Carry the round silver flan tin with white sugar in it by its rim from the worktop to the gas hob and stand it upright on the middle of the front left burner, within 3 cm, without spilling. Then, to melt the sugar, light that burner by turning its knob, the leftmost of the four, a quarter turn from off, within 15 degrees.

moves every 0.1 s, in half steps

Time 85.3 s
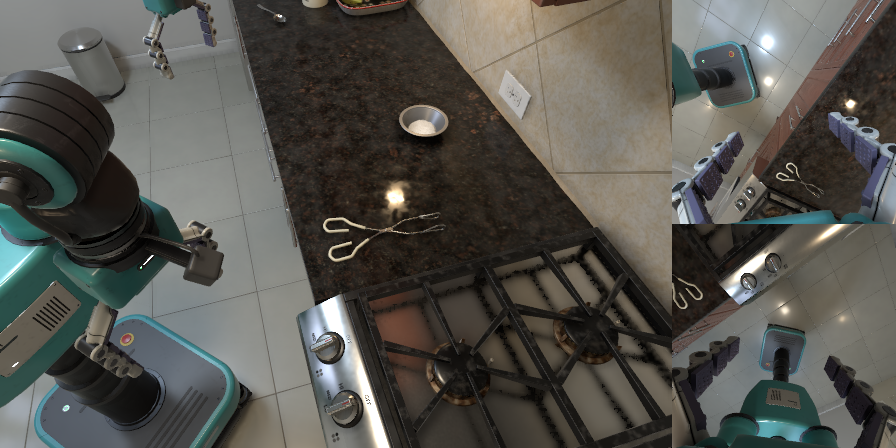C553 R452607300500600500451500413116e345533302 L424616442500600500549500587116e347527373

R496496500 L496496500500500500460
L510500501502502498460
L532504506505506495460
L565512514507512489460
R498498500 L594518519512518483460
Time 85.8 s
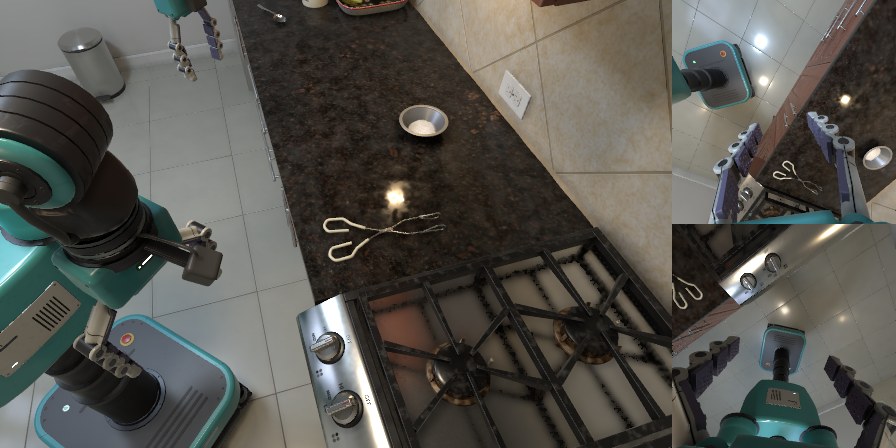C553 R452607300500600500450500413116e345533302 L432618444504600503554495584066e349526376

L614524524515522480460
L622526524517524478466
L624524525517524476500
L626524525517524476500
L626524525517524476500
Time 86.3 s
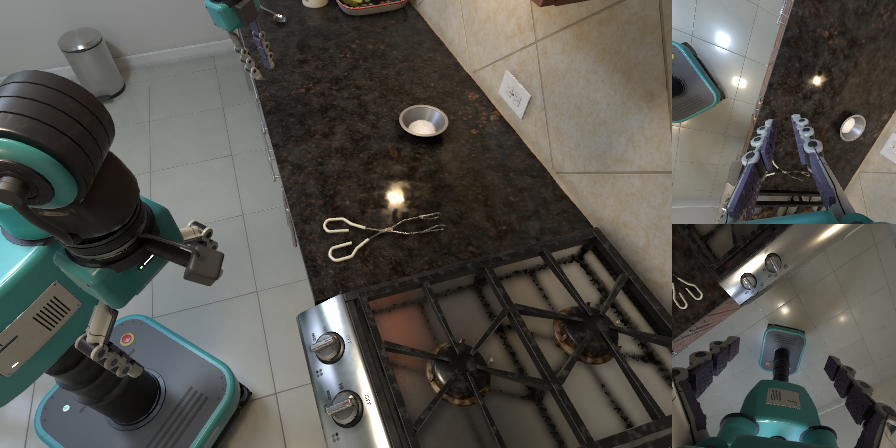C553 R452607300500600500451500413116e345533302 L460625450521597513565476572024e362527385

L628524525517524476500
L628526525517524474500
L626528525517526474500
L624534525517526474500
L622540523517526476500
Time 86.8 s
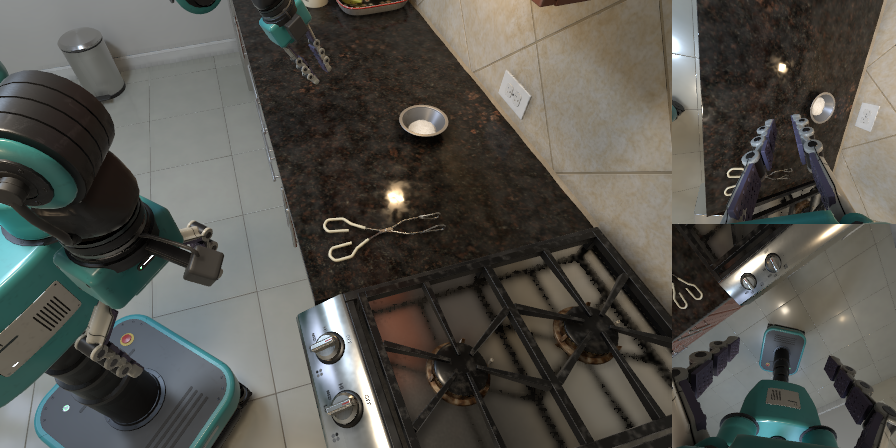C553 R452607300500600500451500413116e345533302 L489632456541589519572455554024e379531395

L616550522519526476500
L612560521519526474500
L604570520519526474500
L596580519517526474500
L586586518517526476500
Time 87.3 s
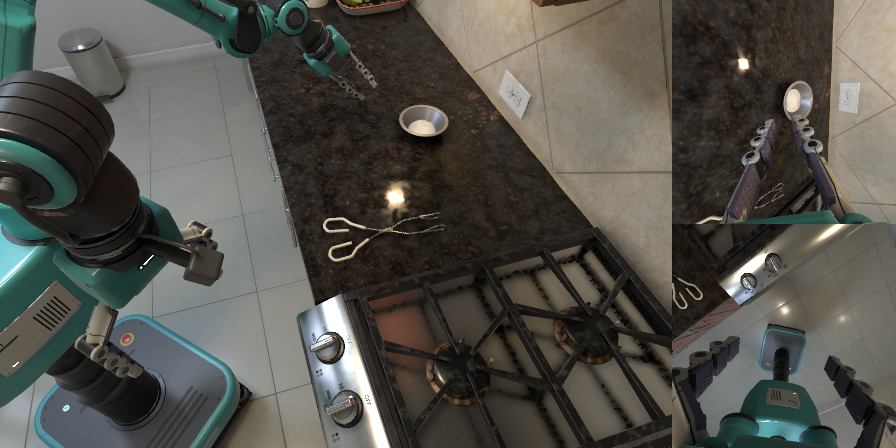C553 R452607300500600500451500413116e345533302 L514648461561577521570436532024e398542405

L575590515517524476500
L559578513515520480500
L539560509510514485500
L522534505505508493500
L506514501502504496500
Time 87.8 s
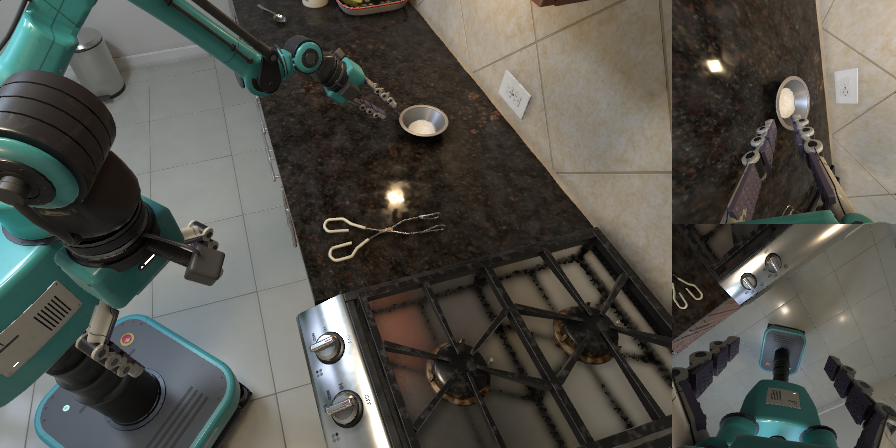C553 R452607300500600500451500413116e345533302 L525664463572567519565426517024e412556413

hold
hold
hold
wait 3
L496492500
L496490500
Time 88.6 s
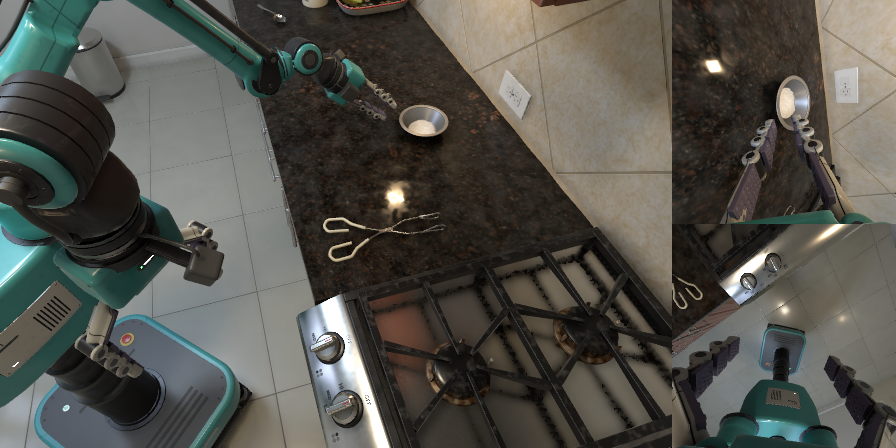C553 R452607300500600500451500413116e345533302 L525664463572567519565426517024e412556413

hold
hold
hold
L508514499
L522534501
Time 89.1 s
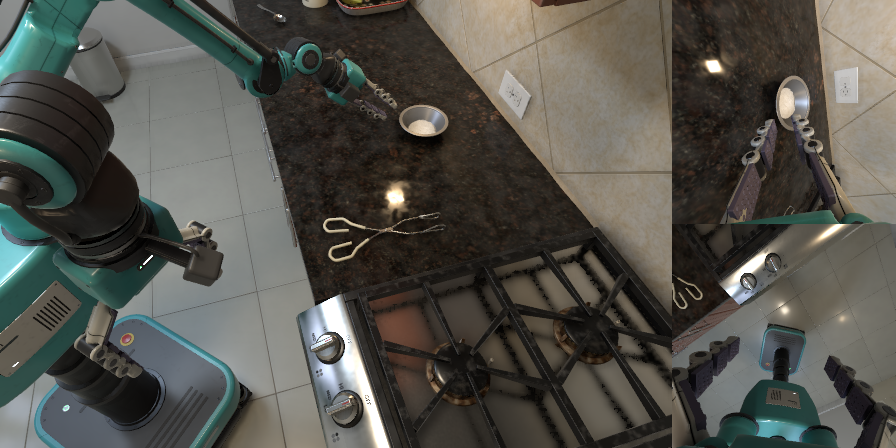C553 R452607300500600500451500413116e345533302 L525664463572567519565426517024e412557413

L534550504
L539552507
L538544506
L536534506
L531526508
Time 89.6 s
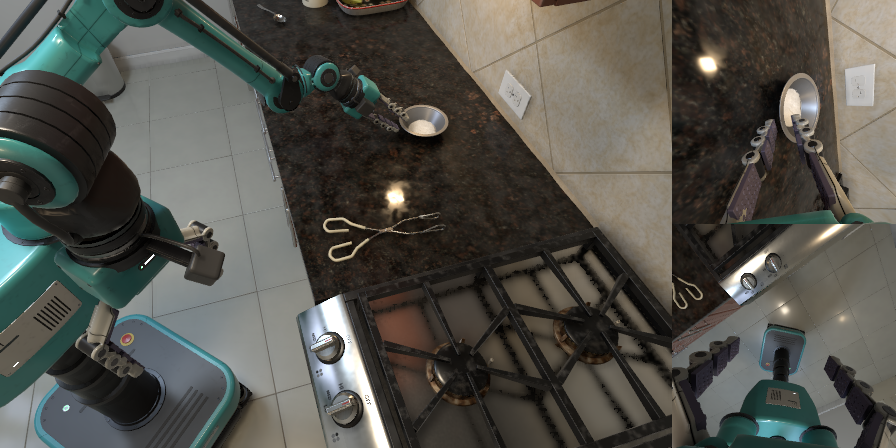C553 R452607300500600500451500413116e345533302 L535676465572567519565426517024e420568416

L527520507
L518512504
L508502501
hold
hold
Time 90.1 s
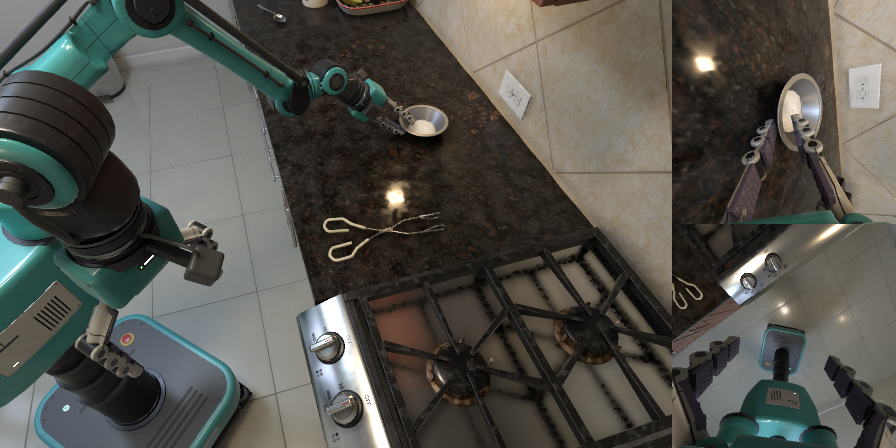C553 R452607300500600500451500413116e345533302 L538678466572567519565426517024e423573417

hold
L498496500500500500476
hold
hold
hold
hold
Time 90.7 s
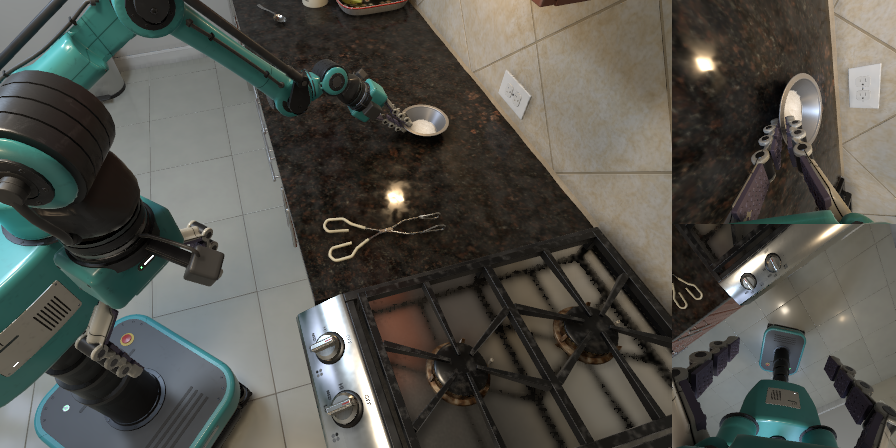C553 R452607300500600500451500413116e345533302 L538678466572567519565426517007e423573417

hold
L496494500
L496484500
L496472498
L498452496
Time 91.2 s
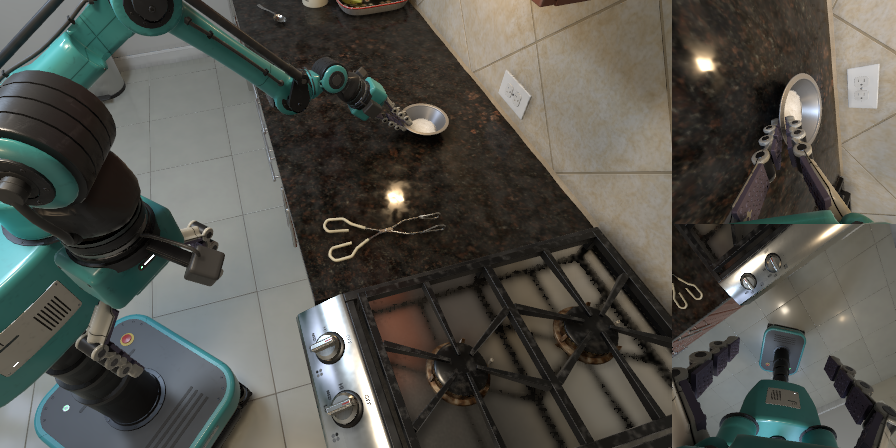C553 R452607300500600500451500413116e345533302 L538677466572567519565426517006e422571417

L499436492
L498424486
L498424482
L498436484
L497454488
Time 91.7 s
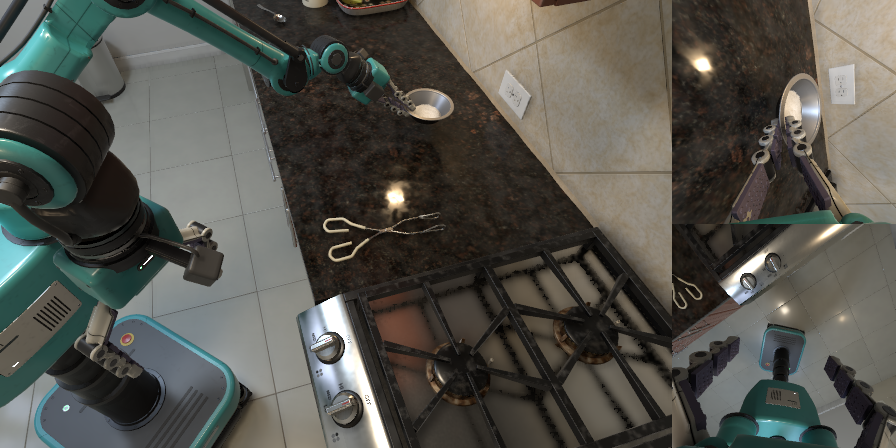C553 R452607300500600500451500413116e345533302 L538664463572567519565426517006e418562413

L497472492
hold
hold
hold
L498494486500502498500
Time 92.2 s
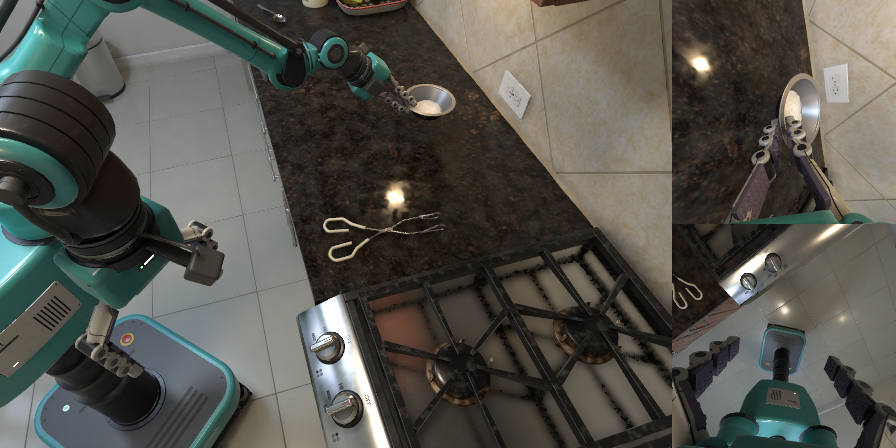C553 R452607300500600500451500413116e345533302 L538660462572567519565426517006e416560412

L496490467500506498500
L495486439500510500500
L494484417500512500500
L494482395500516500500
L494480382500518498500
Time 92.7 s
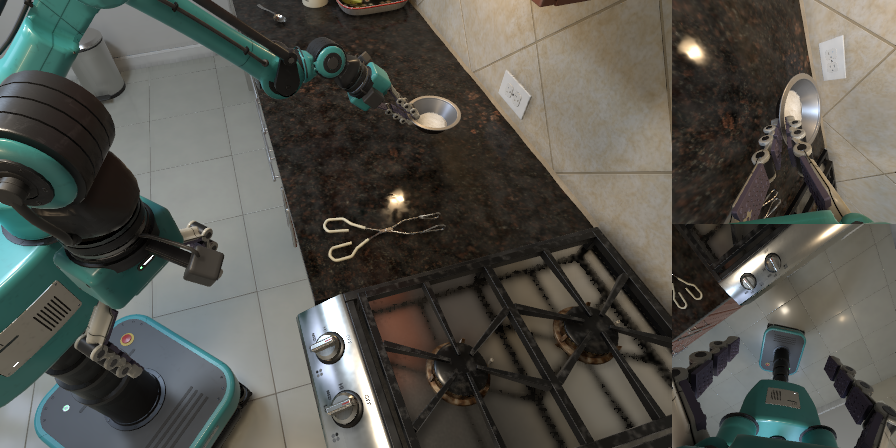C553 R452607300500600500451500413116e345533302 L538657446573567513566426511006e415556406

L493480374500520498500
L493480372500522498500
L493480370498522500500
L493482370498522500500
L493484370498522500500
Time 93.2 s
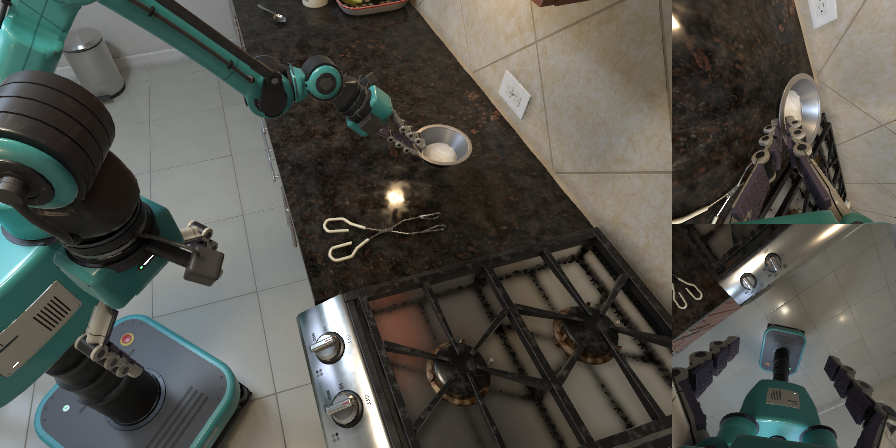C553 R452607300500600500451500413116e345533302 L538654420575566502566425501006e413550397

L493484372500522498500
L493486372500522498500
L491486372500522498500
L491488370498522500500
L493488370498520500500
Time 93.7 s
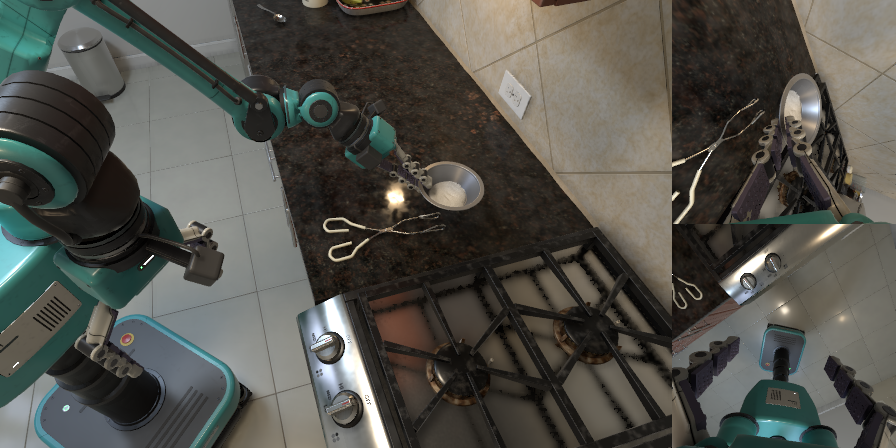C553 R452607300500600500451500413116e345533302 L537652388574566488565425489006e411547387

L493490370500520500500
L493490372500518498500
L491492372500518498500
L491494372498518498500
L491496372498520500500
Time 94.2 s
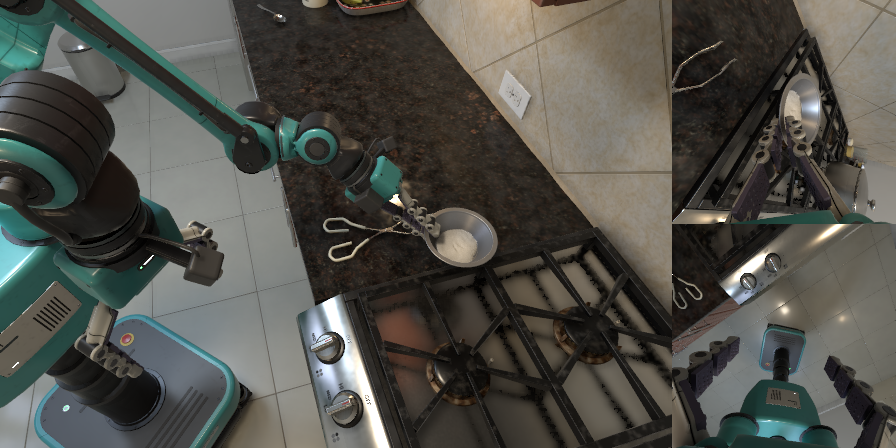C553 R452607300500600500451500413116e345533302 L536651359572566478562424480006e411546378

L493498370498520500500
L493498370500520498500
L493500372500520498500
L491508374500522498500
L492518378498522500500
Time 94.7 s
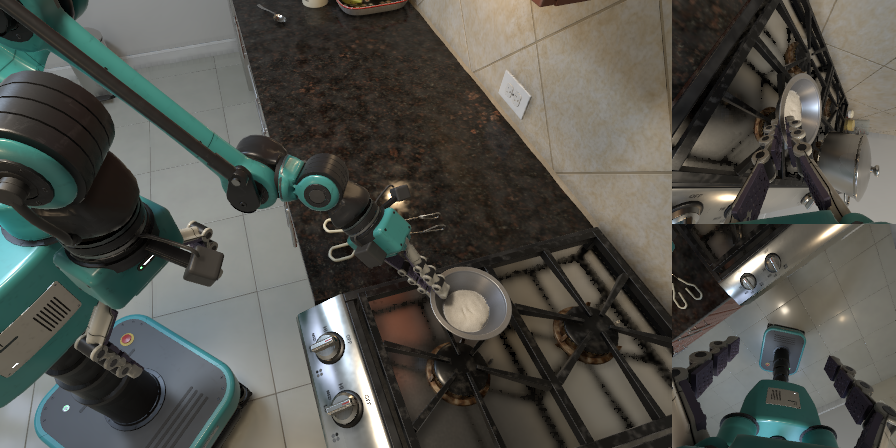C553 R452607300500600500451500413116e345533302 L535653330568565467558424470006e413549368

L494536401498518500500
L495552427
L495556459
L494550479500502500500
L497536494
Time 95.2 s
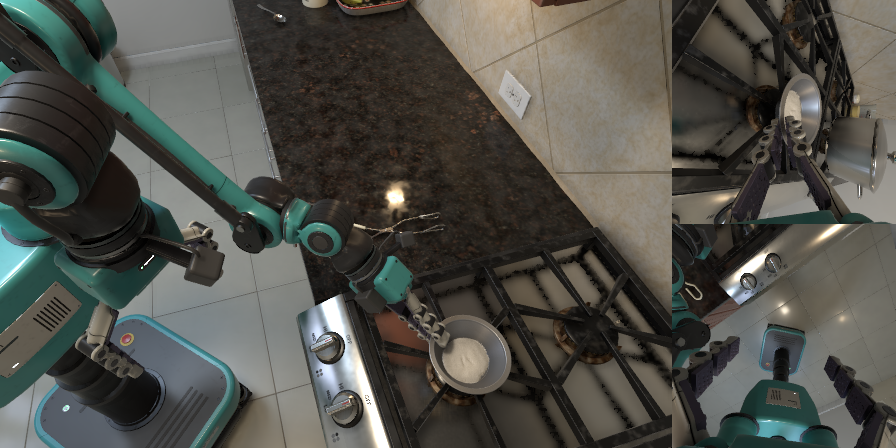C553 R452607300500600500451500413116e345533302 L535665317566565462556424467006e419557362

L496524500
L496512500
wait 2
L498498500
hold
L498498500502502500517
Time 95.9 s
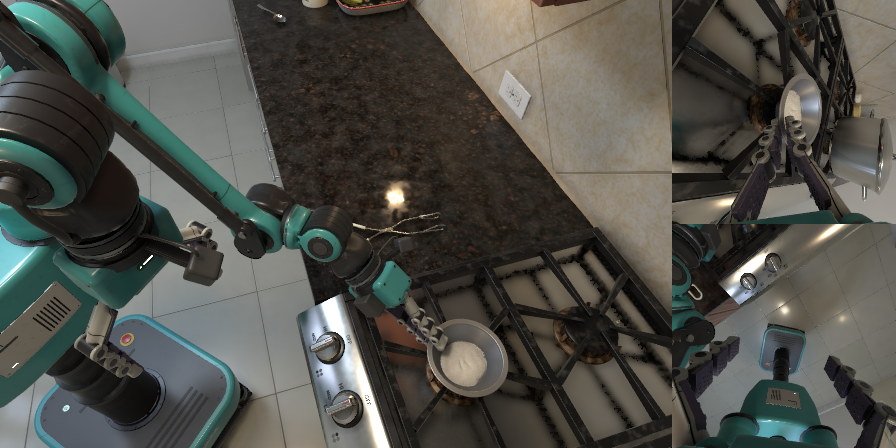C553 R452607300500600500451500413116e345533302 L535667317566565462556424468006e421559361

hold
L498498500502500500500
hold
hold
hold
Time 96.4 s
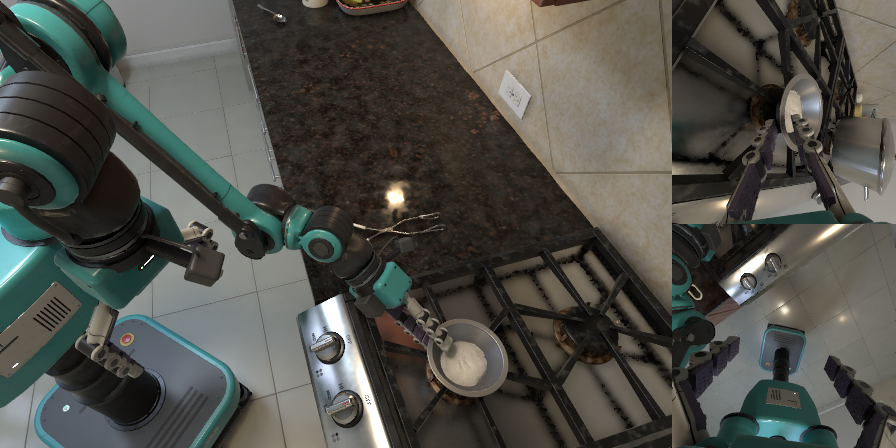C553 R452607300500600500451500413116e345533302 L535667317566565462556424467023e421559361

L496494502
L487486507
L476476513
L461462524
L454450533
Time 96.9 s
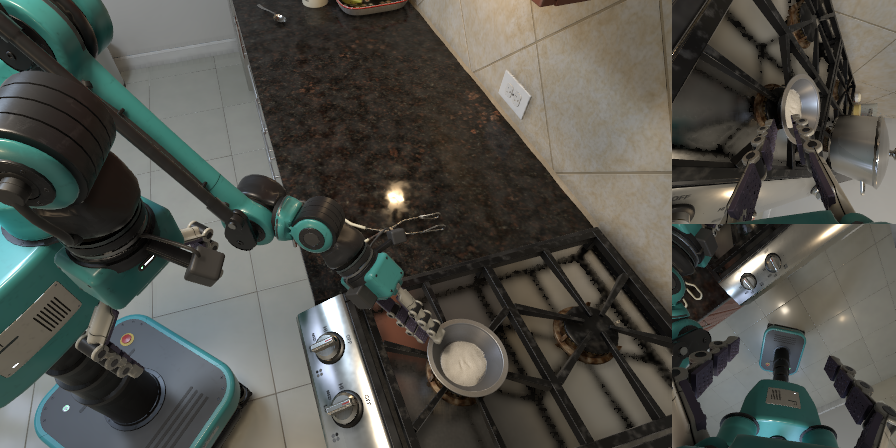C553 R452607300500600500451500413116e345533302 L531663320566565462556424467023e418556363

L454438549
L460430564
L465424574
L469420579
L469418579
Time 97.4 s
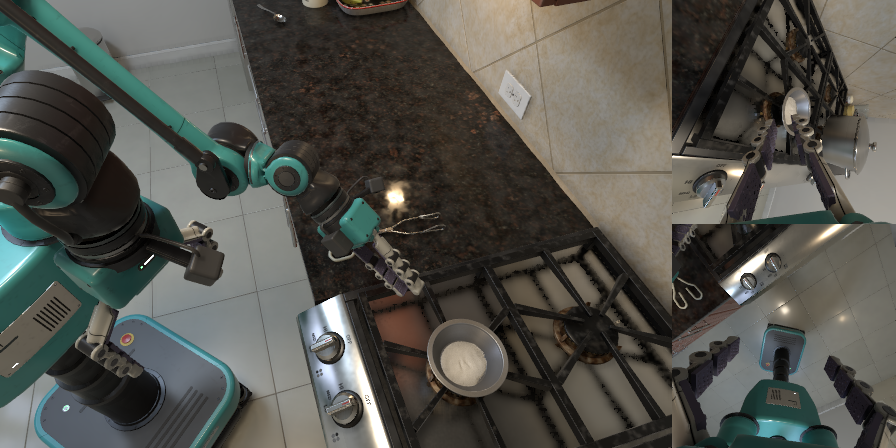C553 R452607300500600500451500413116e345533302 L523649333566565462556424467024e406543371

L471422575
L474434563
L480448548
L487468529
hold
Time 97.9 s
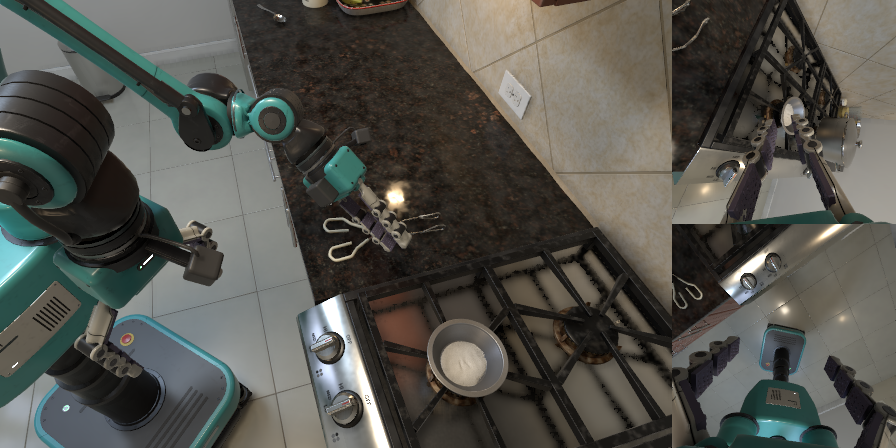C553 R452607300500600500451500413116e345533302 L518636347566565462556424467024e394535377

hold
hold
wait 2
R504512504500494496460
R515532510499486492460
R528556519498476486460
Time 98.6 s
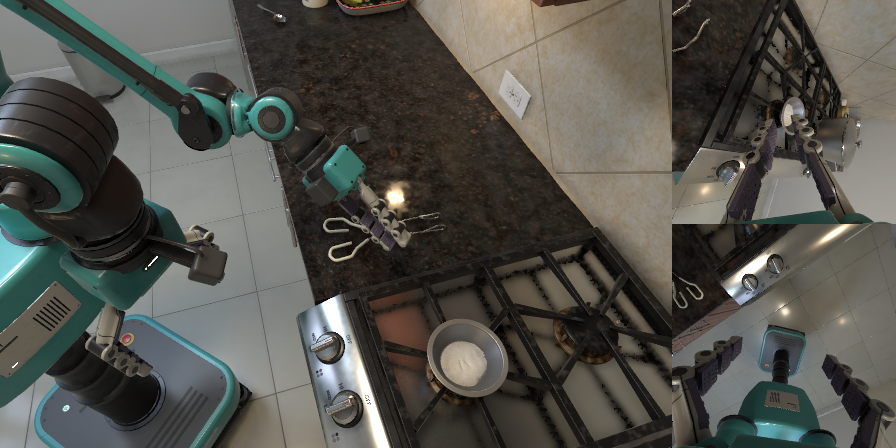C553 R453609301502600500454501411103e345533302 L518636347566565462556424467024e393535377

R537574525498470482460
R541584529498466480460 L498496500
R543588529496464479474
R545590531496462479500
R545590531496462479500
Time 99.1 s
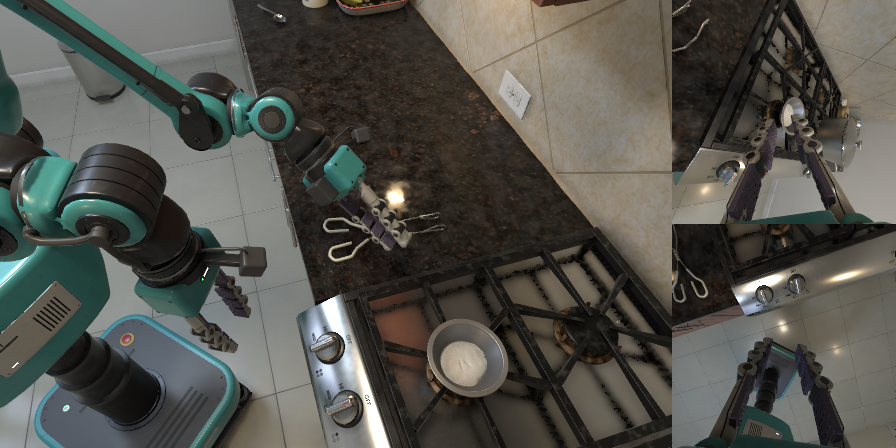C553 R463628307516599500479504402036e350536304 L518636347566565462556424467024e393535377

R545590531499462478500
R545590531499462478500
R545590529499462478500
R545588529496462479500
R543586527496462479500
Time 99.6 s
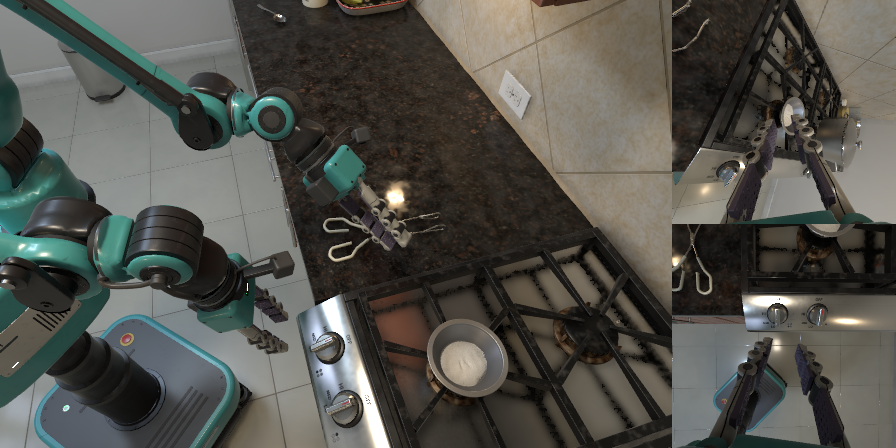C553 R474650314532595506509503400036e361542306 L518636347566565462556424467024e393535377

R541586525498464480500
R542592523500474486500
R542594521
R538584517
R529568511
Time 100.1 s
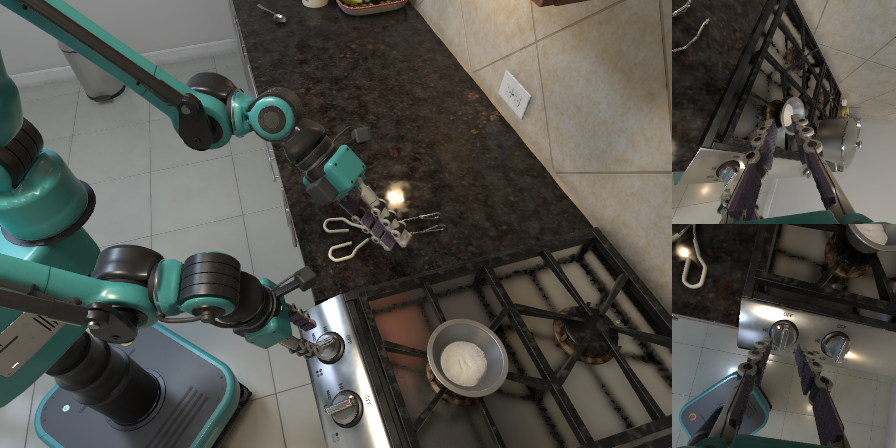C553 R484671320539591511526500404036e375555307 L518636347566565462556424467024e393535377

R519550506500500498500
R512536503
R506520503
R502506500
hold
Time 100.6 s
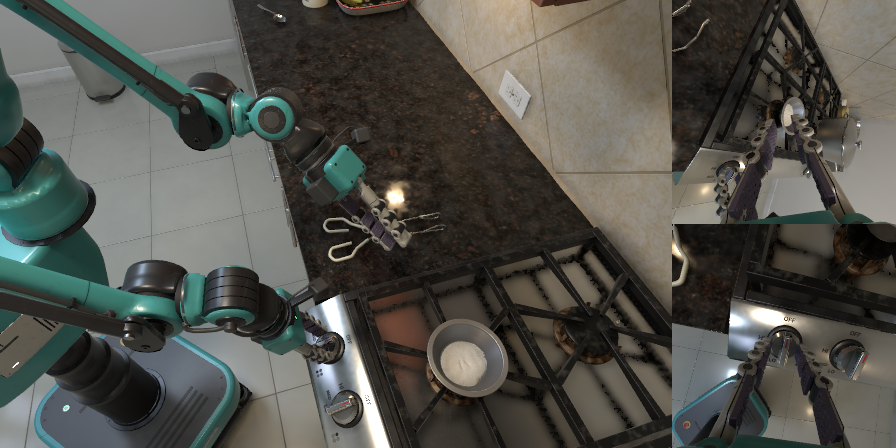C553 R488680321540591511526500404036e381561308 L518636347566565462556424467024e393535377

hold
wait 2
R496494500
R496492500
hold
R496494500
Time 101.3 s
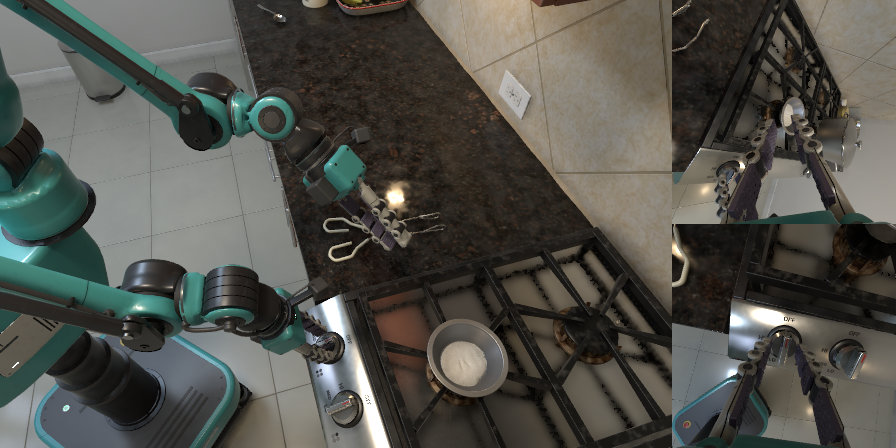C553 R487679321540591511526500404036e380561308 L518636347566565462556424467024e393535377

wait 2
R498498500500500500464
R498500500
hold
R498498500498498500500
R498496500494486499500
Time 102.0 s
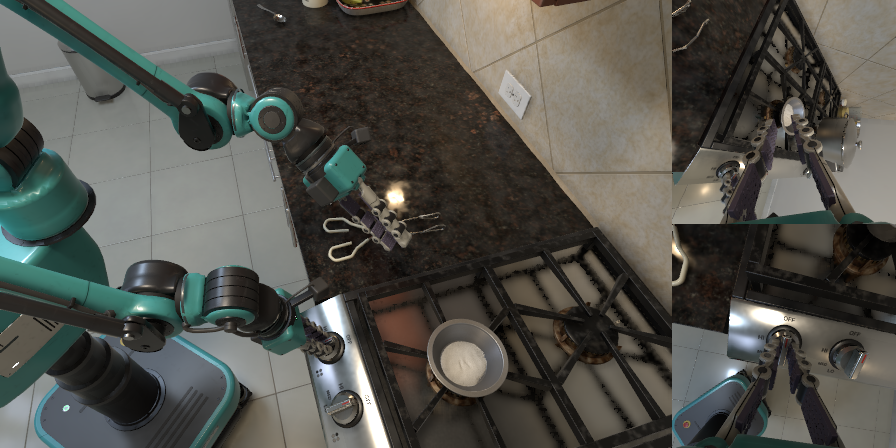C553 R488680321540591511527500404012e381561308 L518636347566565462556424467024e393535377

R498496500486468496500
R498496500475442493500
R496496500465418490500
R496496500457400489500
R496496500451390486500
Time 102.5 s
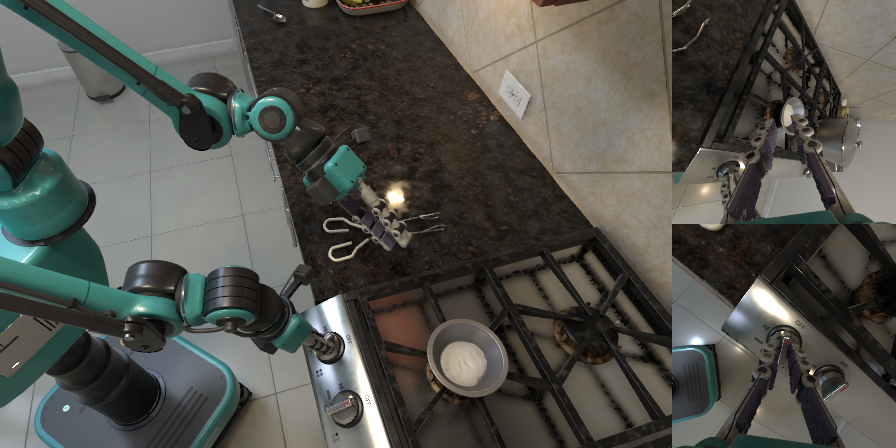C553 R488680321539591511572477434012e381561308 L518636347566565462556424467024e393535377

R498496500449386486500
R498496500451388486500
R498496500455400489500
R498496500463416490500
R498496500473438493500
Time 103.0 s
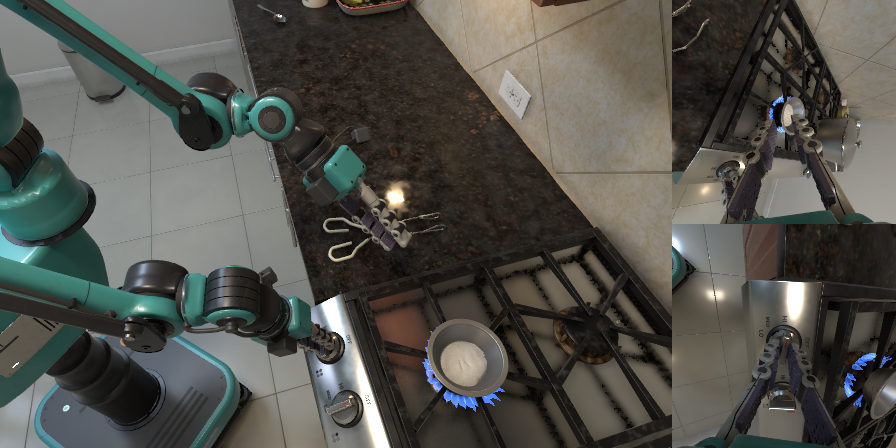C553 R488680321539591511592460506012e381561308 L518636347566565462556424467024e393535377

R498496500481460494500
R498496500490478497500
hold
hold
hold
R496496500498500498537
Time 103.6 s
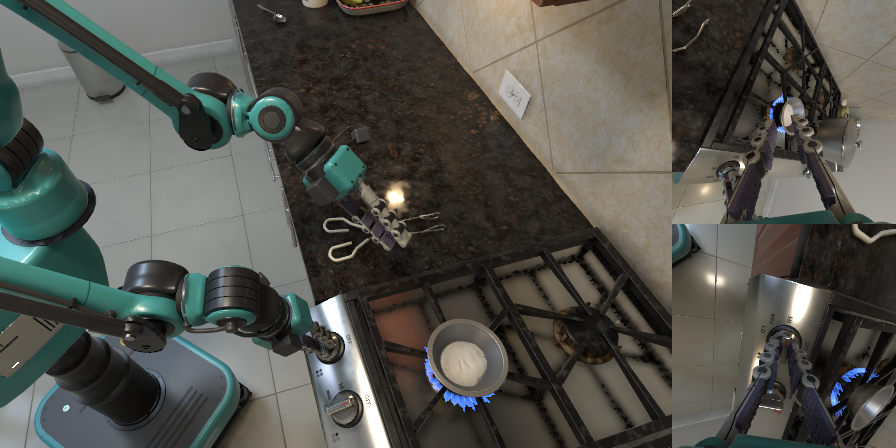C553 R488680321539591511588459525012e381561308 L518636347566565462556424467024e393535377

hold
hold
hold
R498498500
hold
R496494500
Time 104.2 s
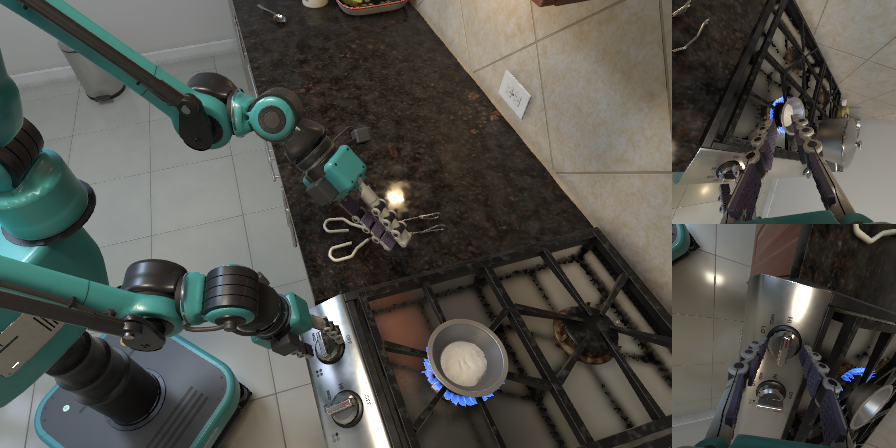C553 R487680321540591511588459526050e381561308 L518636347566565462556424467024e393535377

R490478497
R481458494
R469432492
R461412489
R455400489
